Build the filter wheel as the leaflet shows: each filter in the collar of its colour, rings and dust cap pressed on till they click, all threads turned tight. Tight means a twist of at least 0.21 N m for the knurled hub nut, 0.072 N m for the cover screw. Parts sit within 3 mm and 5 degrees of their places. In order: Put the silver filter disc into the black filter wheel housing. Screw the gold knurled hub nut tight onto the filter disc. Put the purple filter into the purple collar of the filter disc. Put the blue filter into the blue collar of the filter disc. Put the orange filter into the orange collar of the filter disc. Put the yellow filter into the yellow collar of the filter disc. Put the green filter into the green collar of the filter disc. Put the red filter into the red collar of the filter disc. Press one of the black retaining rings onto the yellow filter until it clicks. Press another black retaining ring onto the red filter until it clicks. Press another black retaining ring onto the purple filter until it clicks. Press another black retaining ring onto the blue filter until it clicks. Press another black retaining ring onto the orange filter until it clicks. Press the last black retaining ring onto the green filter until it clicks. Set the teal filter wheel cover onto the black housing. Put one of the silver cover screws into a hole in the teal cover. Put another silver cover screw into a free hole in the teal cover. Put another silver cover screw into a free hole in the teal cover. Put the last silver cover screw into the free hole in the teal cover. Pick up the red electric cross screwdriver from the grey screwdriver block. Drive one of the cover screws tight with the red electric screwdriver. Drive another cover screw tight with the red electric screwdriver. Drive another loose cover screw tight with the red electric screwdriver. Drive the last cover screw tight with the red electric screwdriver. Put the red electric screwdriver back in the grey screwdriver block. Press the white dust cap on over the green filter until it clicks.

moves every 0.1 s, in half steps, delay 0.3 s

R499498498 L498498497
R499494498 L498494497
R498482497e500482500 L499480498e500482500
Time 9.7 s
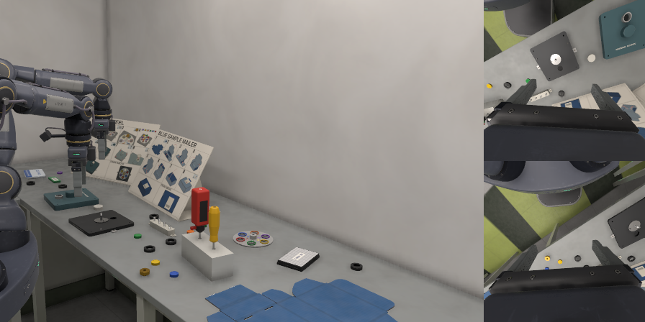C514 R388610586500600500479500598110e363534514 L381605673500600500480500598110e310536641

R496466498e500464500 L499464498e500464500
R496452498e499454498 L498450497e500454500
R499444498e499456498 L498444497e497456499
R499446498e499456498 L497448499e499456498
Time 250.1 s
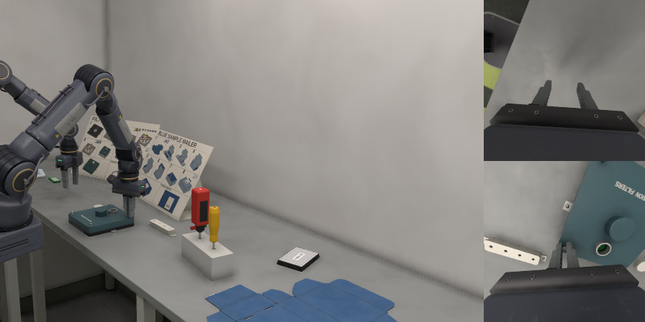C514 R406657662500600500407500538008e391536615 L335649721500600500531500595050e282540692

R498496500
R500486500
R503470497500498500540
R516450483500488500540
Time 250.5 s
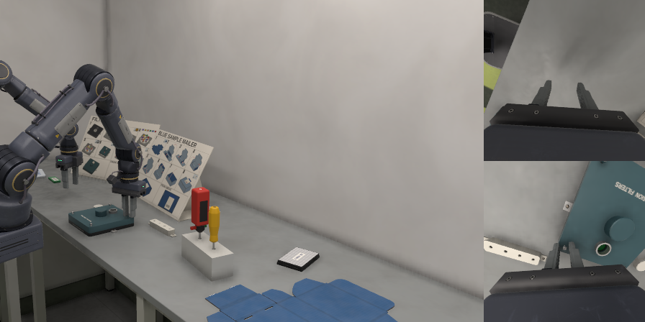C514 R406657661500600501407499538018e391536614 L335649721500600500531500595050e282540692

R532436464500478500534
R550434447500474500500
R561442435500474500500
R566448430500472500500
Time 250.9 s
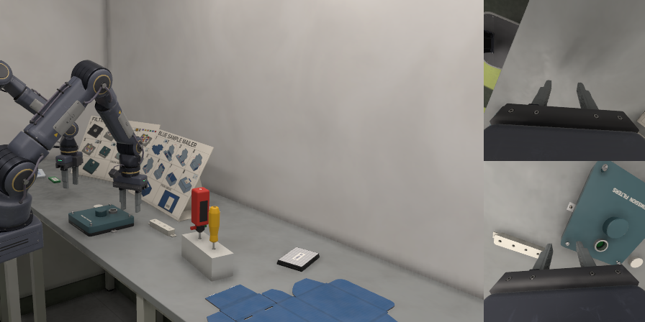C514 R408649659500600501405500533054e391533611 L335649721500600500531500595050e282540692

R570448429500472500500
R568450431498474500500
R571450427498472500500
R569452427500472500500
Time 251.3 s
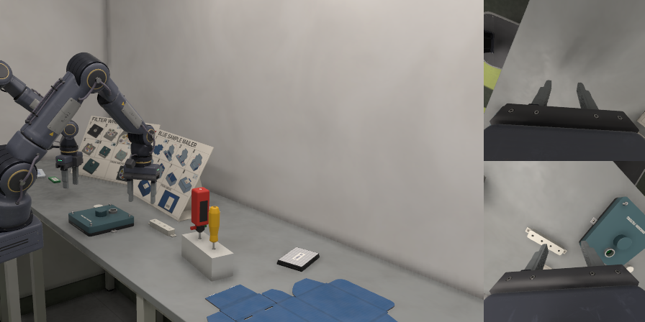C514 R421637646500600501401499513066e393528595 L335649721500600500531500595050e282540692

R568452429500472500500
R568450431500472500500
R570450429500472498500
R568450429500472498500
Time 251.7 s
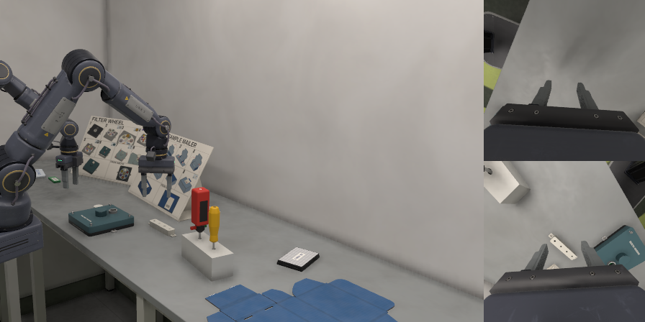C514 R436627632499600500400499494066e393525583 L335649721500600500531500595050e282540692

R569450427500472500500
R568450429500472500500
R568452431498472500500
R568454429498472500500
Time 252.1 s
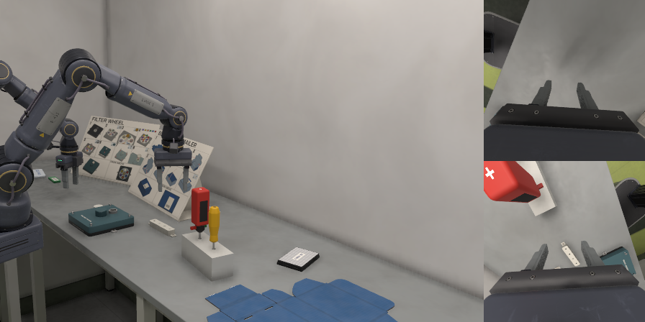C514 R451617617500600501403500474066e393525575 L335649721500600500531500595050e282540692

R566460432500474500500
R553474444500480498500
R535490460500486498500
R516498481500492500500
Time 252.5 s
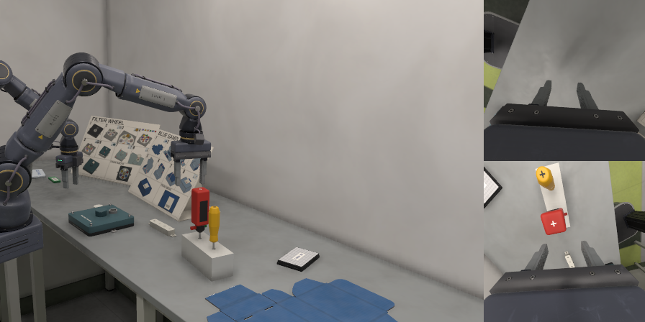C514 R466607602499600500411499455066e396527572 L335649721500600500531500595050e282540692

hold
R498498500
hold
R496500499
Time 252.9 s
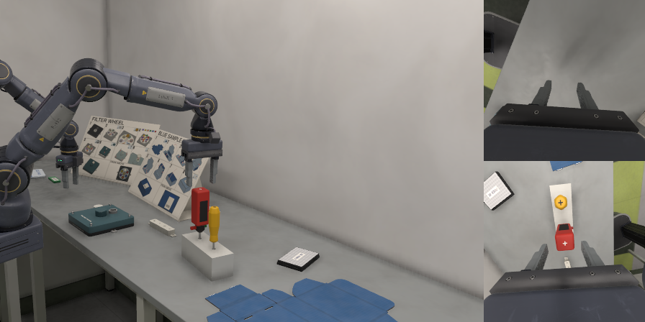C514 R473605596499600501415500447066e400530570 L335649721500600500531500595050e282540692

R496516499
R496536499
R497560497
R497570497
R497564497500498498500
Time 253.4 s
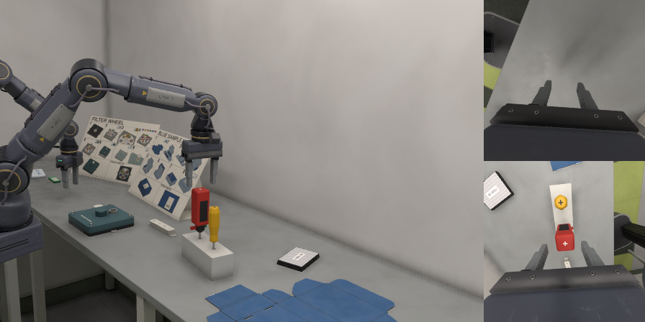C514 R473607596499600500415500447066e400531571 L335649721500600500531500595050e282540692

R496552499
R496538499
R498526500
R498514500
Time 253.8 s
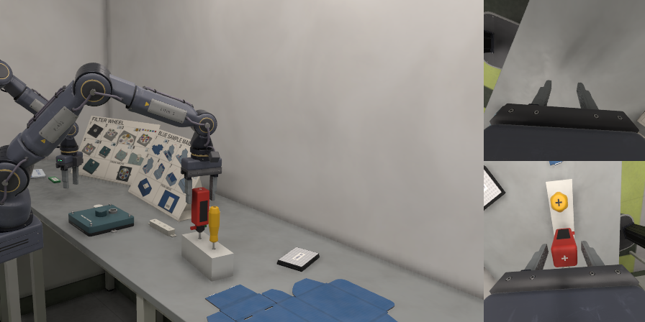C514 R473620595499600500415500447066e403533571 L335649721500600500531500595050e282540692

hold
hold
R496496499500500500462
hold
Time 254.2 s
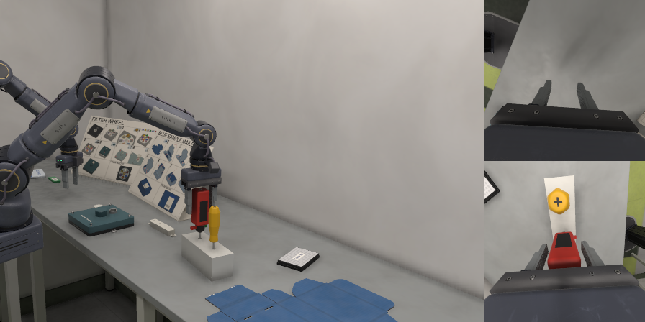C514 R473627595500600500415500447066e405535571 L335649721500600500531500595050e282540692

hold
hold
hold
hold
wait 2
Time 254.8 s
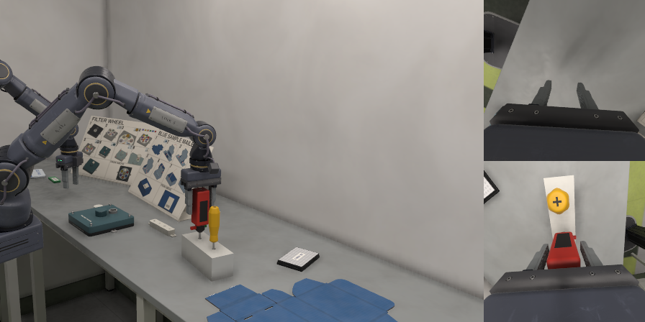C514 R472627595500600500415500447055e405535571 L335649721500600500531500595050e282540692

hold
hold
hold
hold
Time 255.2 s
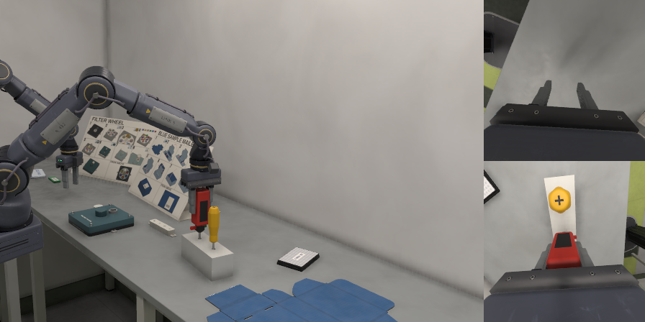C514 R472627595500600501415500447042e405535571 L335649721500600500531500595050e282540692

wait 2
R496486499
R496470499
R496446501
R496428501
R498420500
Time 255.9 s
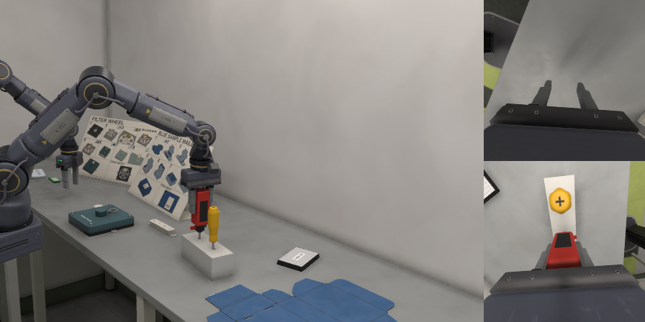C514 R472626595500600501415500447042e405535571 L335649721500600500531500595050e282540692

R493420503
R466436515
R435450529
R410470538
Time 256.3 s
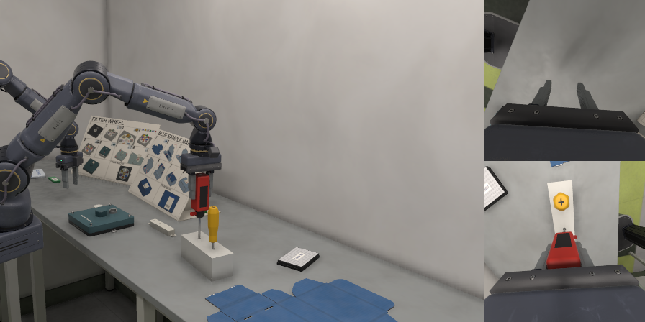C514 R472613595500600500415500447042e401532570 L335649721500600500531500595050e282540692

R401486542
R399500544
R401504544
R401504544
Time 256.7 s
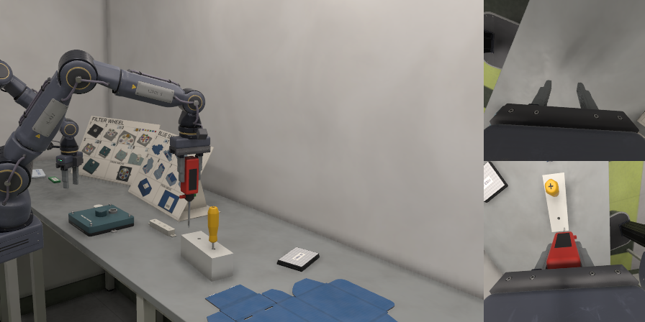C514 R461603600500600500415500447042e392524569 L335649721500600500531500595050e282540692

R401502544
R401502544
R401502544
R401504542
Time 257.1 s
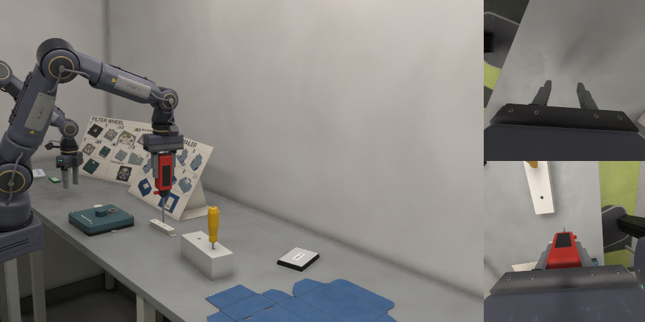C514 R441605610500600500415500447042e381518566 L335649721500600500531500595050e282540692

R399504544
R401504542
R403502545
R403504545
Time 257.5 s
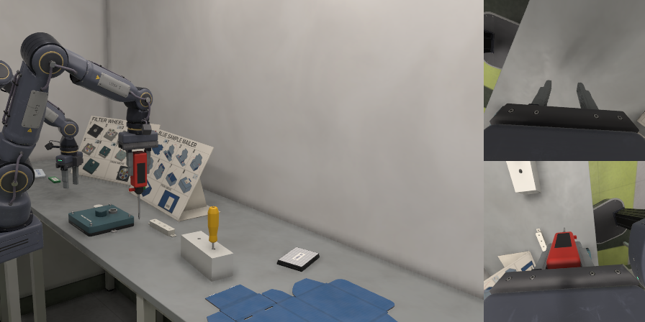C514 R420606619500600500415500447042e375516563 L335649721500600500531500595050e282540692

R401504544
R403506543
R410508540
R428510532
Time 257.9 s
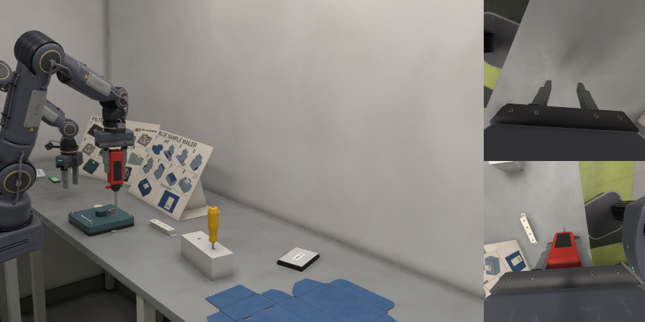C514 R400607629500600500415500447042e373515563 L335649721500600500531500595050e282540692

R451510520
R474506509
hold
hold
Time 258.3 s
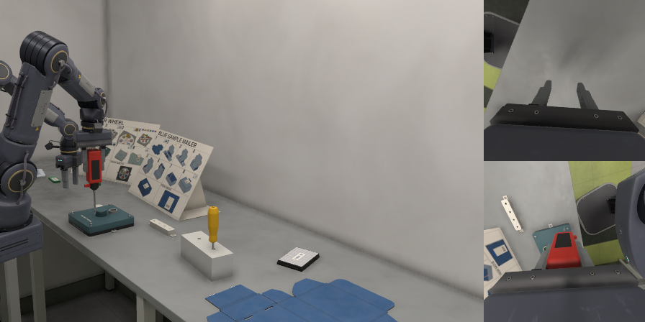C514 R382610637500600500415500447042e375515567 L335649721500600500531500595050e282540692

hold
hold
hold
R500498498
hold
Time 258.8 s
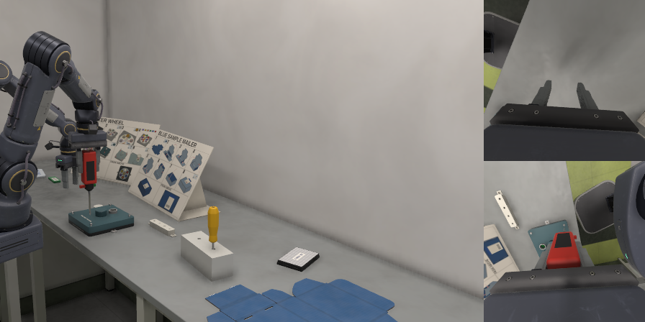C514 R378611638500600500415500447042e375515569 L335649721500600500531500595050e282540692

R500498498
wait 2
R500514500
R500530498
R498532498
R498522498
R498508498
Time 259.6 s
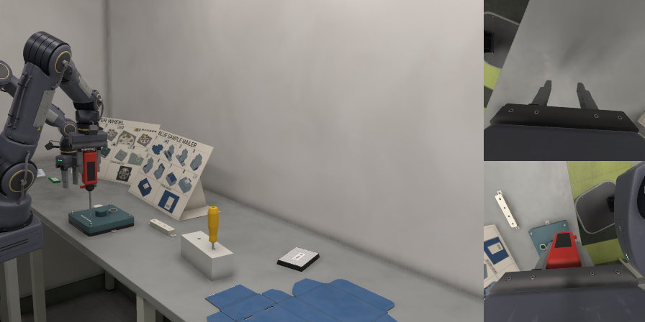C514 R379612638500600501415500447042e376515569 L335649721500600500531500595050e282540692

R498502498
hold
hold
R498496498
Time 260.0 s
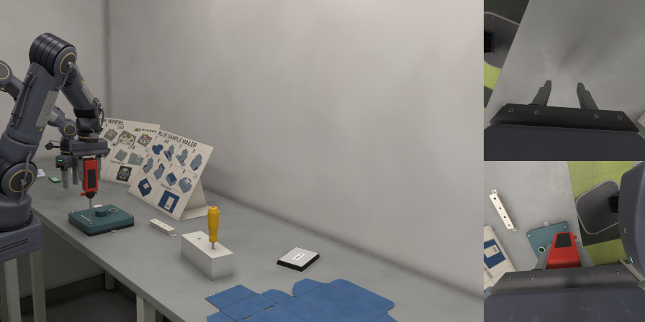C514 R379617638500600500415500447042e378516572 L335649721500600500531500595050e282540692

R499496496
hold
hold
hold
R498504498
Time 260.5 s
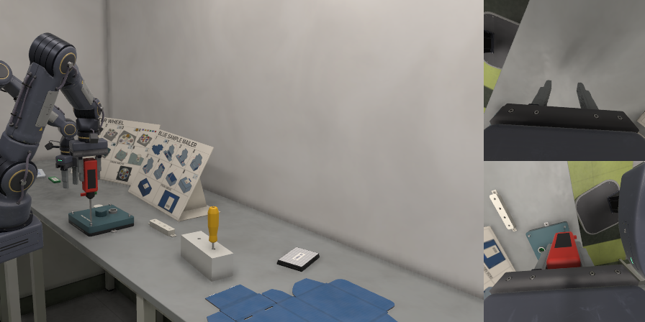C514 R379618638500600500415500447042e378516572 L335649721500600500531500595050e282540692

R498512498
R498516498
R500516500
R500518500
hold
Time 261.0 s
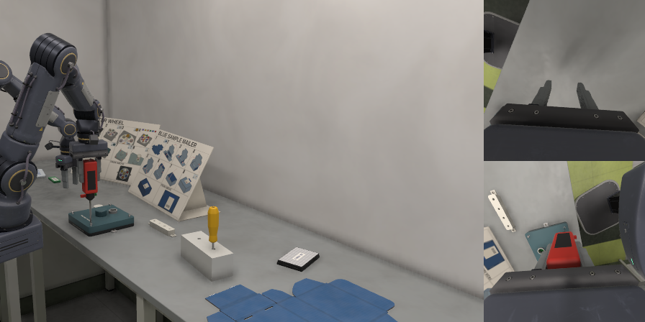C514 R379619638499600500415500447042e378516573 L335649721500600500531500595050e282540692

hold
R498520498
hold
hold
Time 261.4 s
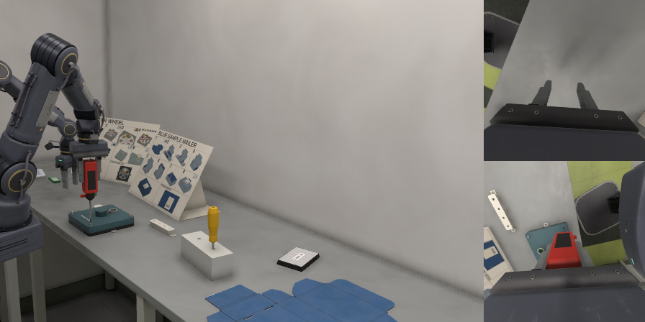C514 R379619638499600499415499447042e379516574 L335649721500600500531500595050e282540692

hold
hold
R500520498
hold
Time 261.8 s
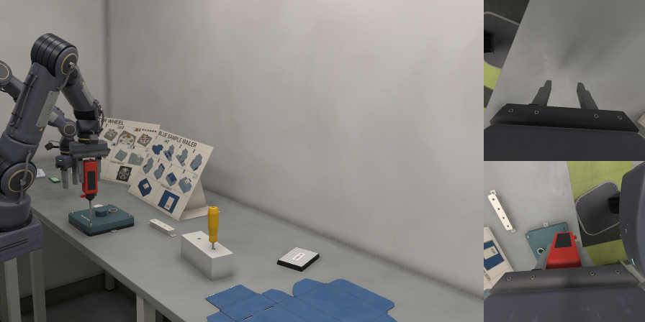C514 R379619638500600499415499447042e379516574 L335649721500600500531500595050e282540692

hold
hold
R498520498
hold
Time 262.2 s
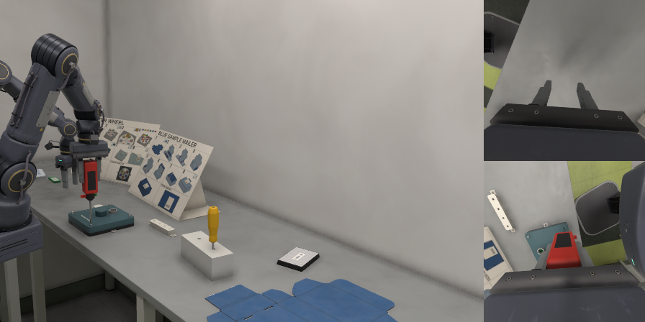C514 R379619638499600499416499447042e379517574 L335649721500600500531500595050e282540692

hold
hold
R501520496
hold
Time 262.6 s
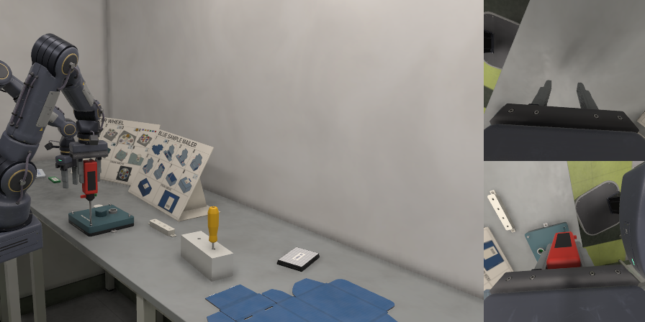C514 R379619638500600499415499447042e379517574 L335649721500600500531500595050e282540692

hold
R498520498
hold
hold
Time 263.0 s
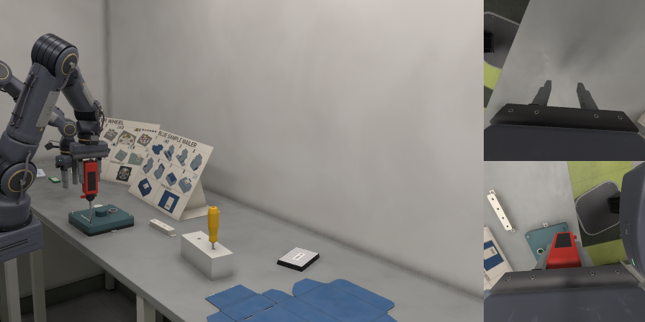C514 R379619638499600499416499447042e379517574 L335649721500600500531500595050e282540692

hold
hold
hold
hold
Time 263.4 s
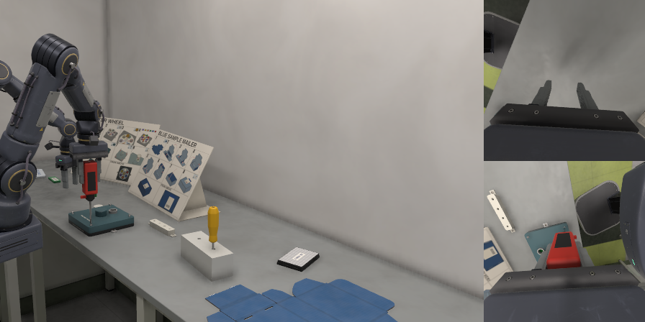C514 R379620638500600499416499446042e379517574 L335649721500600500531500595050e282540692

hold
hold
R500510498502502498500
R500502498502500498500
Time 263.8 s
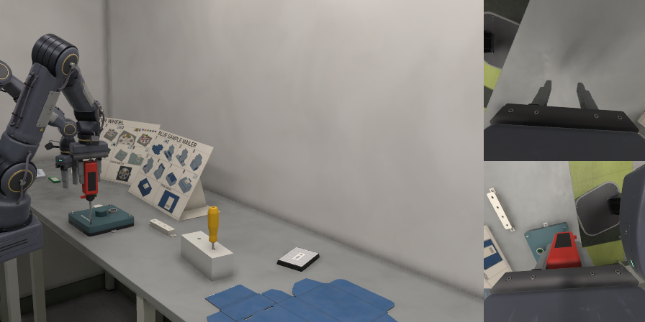C514 R379620638499600499417499445042e379517574 L335649721500600500531500595050e282540692

hold
hold
hold
hold
R500490500
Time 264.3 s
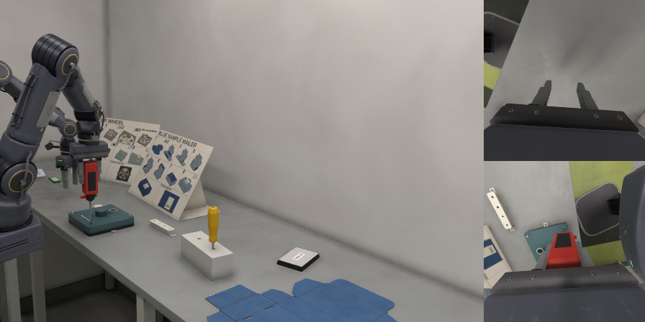C514 R379620638499600499417499444042e379517574 L335649721500600500531500595050e282540692

R498478500
R498470500
R496464501
R485468513
R473464533
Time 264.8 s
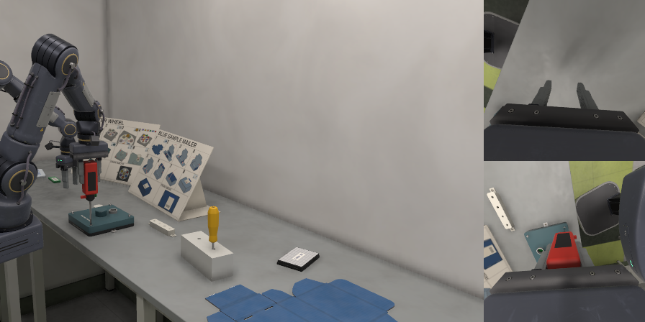C514 R379619638499600500417499445042e378516573 L335649721500600500531500595050e282540692

R454470552
R440482563e524512562
R434492572e524516579
R436502570e515518583
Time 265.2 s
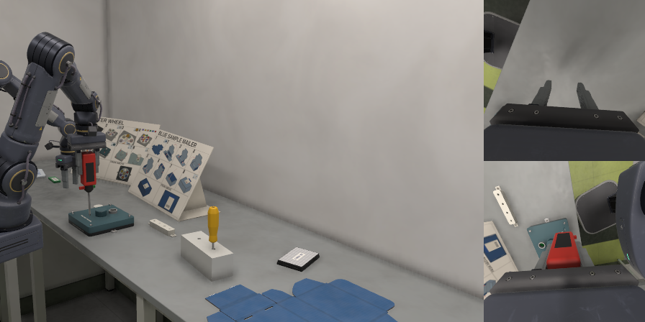C514 R376612641500600500417500445042e377516572 L335649721500600500531500595050e282540692

R436512568e504520587
R442522561
R460530543
R480532518
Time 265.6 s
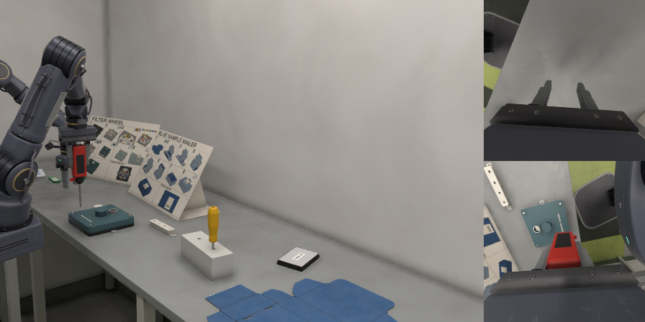C514 R364610656500600500417500445042e381518587 L335649721500600500531500595050e282540692

R495520503
hold
R500498498
hold
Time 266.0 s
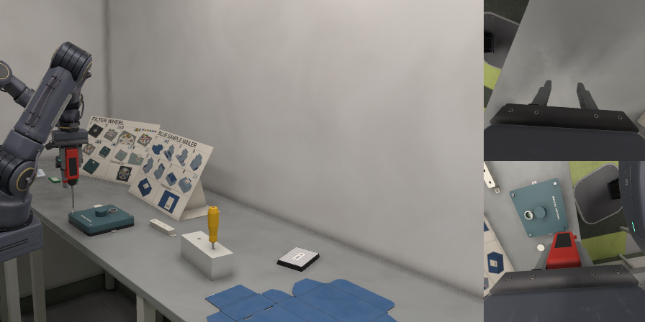C514 R355616665500600500417500445042e381522600 L335649721500600500531500595050e282540692

hold
R499502496
R499506496
R499510496
R498510498
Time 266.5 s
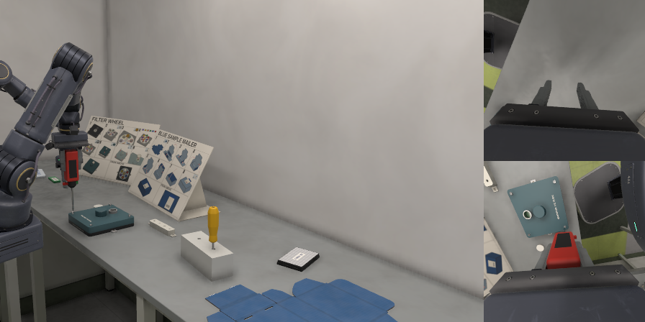C514 R355617665500600500417500445042e381522600 L335649721500600500531500595050e282540692

R498514498
R498518498
hold
R500520498
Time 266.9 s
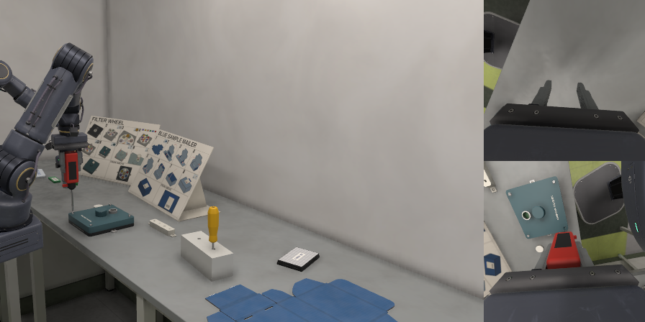C514 R355619665500600500417500445042e381522601 L335649721500600500531500595050e282540692

hold
hold
hold
hold
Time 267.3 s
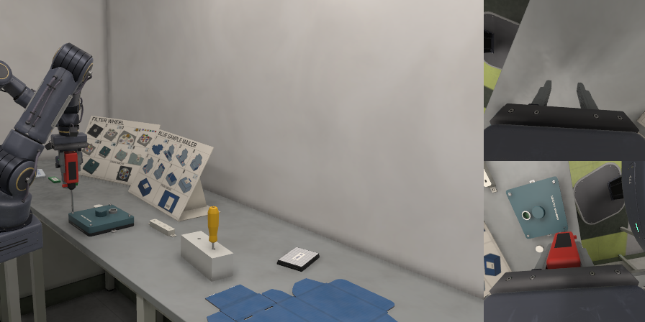C514 R355619665500600500417500445042e381523602 L335649721500600500531500595050e282540692

R500520498
hold
hold
R501520496
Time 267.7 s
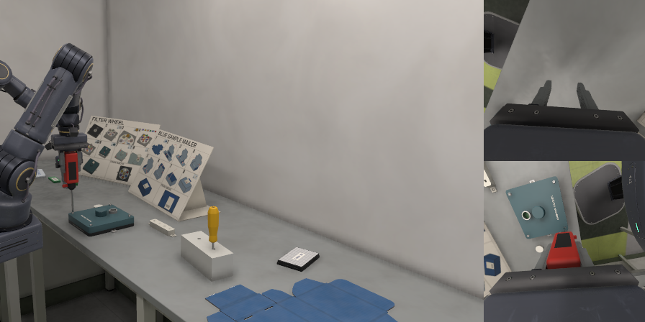C514 R355619665500600500417500445042e381523602 L335649721500600500531500595050e282540692

hold
hold
R500520498
hold
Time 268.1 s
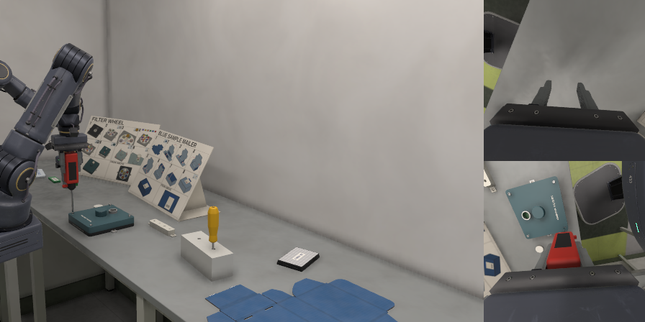C514 R355619665500600500417500445042e381523602 L335649721500600500531500595050e282540692

hold
hold
R500520498
hold
